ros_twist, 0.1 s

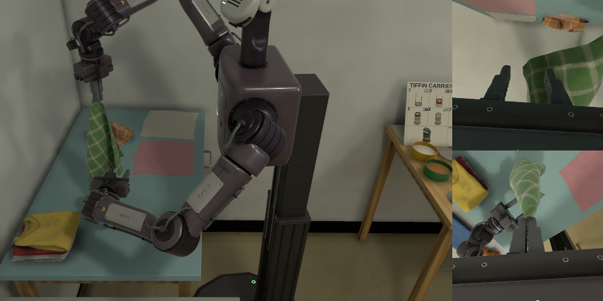R 498 -154 1267, 0 0 -100, -61 -79 0, 2. L 460 -116 999, -17 -97 -17, 99 -17 0, 48. Base. Camera 278 1016 1868, -13 -81 -57, -99 13 4

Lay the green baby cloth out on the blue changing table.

right_twist: {linear: {x: 0.000, y: 0.000, z: 0.000}, angular: {x: 0.00, y: 0.00, z: 0.00}}
right_gripper: {position: 0.000}
left_twist: {linear: {x: 0.000, y: 0.000, z: 0.000}, angular: {x: 0.00, y: 0.00, z: 0.00}}
left_gripper: {position: 0.037}
cmd_vel: {linear: {x: 0.000, y: 0.000}, angular: {z: 0.00}}
